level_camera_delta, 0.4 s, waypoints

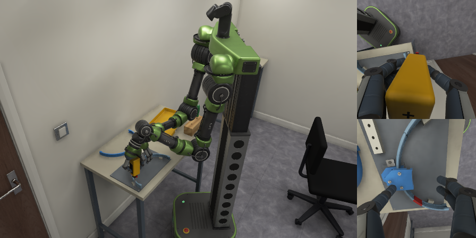R -178 1180 1289, 0 100 0, 83 0 -56, 83, tips 0 -51 146, 12 49 147, -12 49 147. L -190 1040 1050, 0 100 0, -74 0 -67, 35, tips 0 24 143, 12 -28 146, -12 -28 147. Base. Camera 2132, 2 57 82, 100 -4 0

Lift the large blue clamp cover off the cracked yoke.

R472503521500504500501t500500500i500500500m500500500 L500499500500500500485t500463480i500534486m500535486 B500500500
